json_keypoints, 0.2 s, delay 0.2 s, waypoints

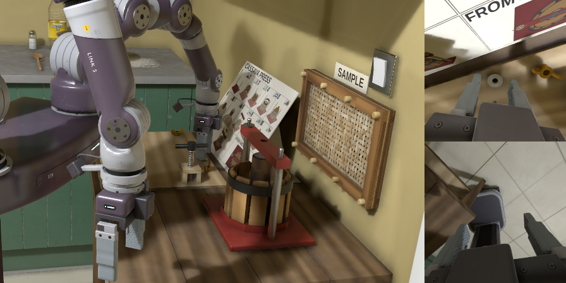R 311 -159 143, 0 0 -100, 0 -100 0, 94. L 223 646 36, 0 0 -100, 1 -100 0, 48. Base. Camera 630 -905 624, -23 92 -33, 96 26 7
{"right": {"points": [311.4, -158.3, 262.6, 311.3, -101.5, 142.5, 311.3, -215.5, 142.7]}, "left": {"points": [223.4, 646.3, 156.4, 223.3, 612.3, 36.4, 222.7, 680.3, 36.4]}, "base": [0.0, 0.0, 0.000]}

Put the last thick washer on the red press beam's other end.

{"right": {"points": [311.9, -158.9, 262.3, 311.8, -102.0, 142.2, 311.8, -216.0, 142.4]}, "left": {"points": [223.4, 645.9, 146.0, 223.3, 619.0, 25.9, 222.8, 674.0, 26.2]}, "base": [0.1, -0.3, 0.000]}
